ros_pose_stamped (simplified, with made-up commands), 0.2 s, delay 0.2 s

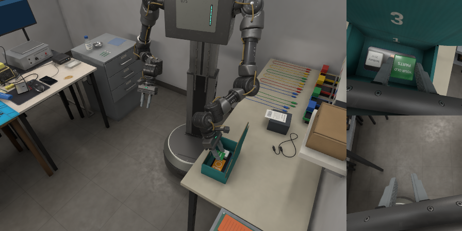R 386 -219 134, 57 0 -82, 0 -100 0, 30. L 569 273 106, 8 49 -87, 99 -15 0, 45. Base. Camera 1287 326 997, -68 -28 -68, -36 93 -2
right_pose: {position: {x: 0.3857, y: -0.2189, z: 0.1343}, orientation: {x: 0.954, y: 0.002, z: 0.299, w: 0.000}}
right_gripper: {position: 0.0296}
left_pose: {position: {x: 0.5687, y: 0.2727, z: 0.1064}, orientation: {x: -0.733, y: -0.630, z: -0.195, w: 0.166}}
left_gripper: {position: 0.0451}
base: {forward: 0.0000, left: 0.0000, turn_left: 0.000}

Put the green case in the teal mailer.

right_pose: {position: {x: 0.3850, y: -0.2184, z: 0.1347}, orientation: {x: 0.954, y: 0.002, z: 0.299, w: 0.000}}
left_pose: {position: {x: 0.5712, y: 0.2757, z: 0.0529}, orientation: {x: -0.735, y: -0.628, z: -0.196, w: 0.164}}
left_gripper: {position: 0.0417}
